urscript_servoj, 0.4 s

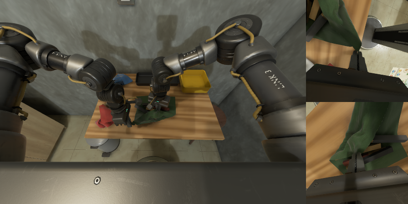R joints 99 1 -118 102 -61 3 30, 456 -32 55, 1 0 -100, 35 94 1, 2. L joints 98 25 -107 135 -63 3 108, 332 120 105, -18 -17 -97, -98 2 18, 2. Torso joints 717. Base. Head 0 55. Camera 122 0 602, 57 0 -82, 0 -100 0
servoj([1.7357, 0.0226, -2.0533, 1.7825, -1.0673, 0.0585, 0.5197]) # right
rq_move(250) # right
servoj([1.7115, 0.4301, -1.8614, 2.3484, -1.0958, 0.0469, 1.8869]) # left
rq_move(249) # left
set_torso([0.717])
set_base([0.000, 0.000, 0.0000])
set_head([0.0007, 0.9609])

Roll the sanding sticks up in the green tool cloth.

servoj([1.7952, 0.0646, -1.9980, 1.8813, -1.1170, 0.0927, 0.6633]) # right
rq_move(255) # right
servoj([1.7260, 0.4318, -1.8520, 2.3144, -1.1003, 0.0813, 1.8606]) # left
rq_move(242) # left
set_base([0.000, 0.000, 0.0002])
